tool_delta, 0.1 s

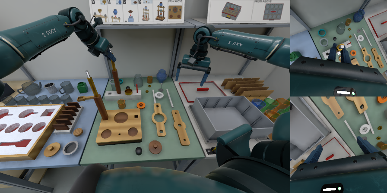R 223 310 460, 0 100 0, -93 0 37, 110. L -166 221 528, 33 81 49, 83 0 -56, 15. Base. Head -23 42. Camera 1271, 0 67 74, 100 0 0

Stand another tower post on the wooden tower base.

R500500500 L511501484500500500485 B500500500
